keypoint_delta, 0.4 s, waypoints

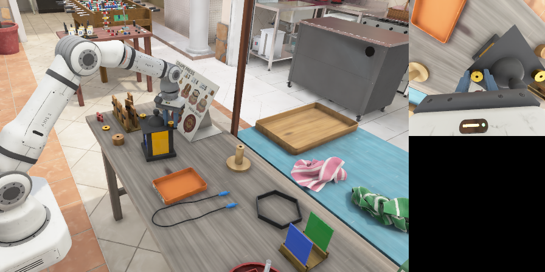R -115 639 1070, 1 100 -1, -94 1 34, 32. Camera 810, 2 55 84, 100 -4 0

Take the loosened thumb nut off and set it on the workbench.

R500501500468499469530499531
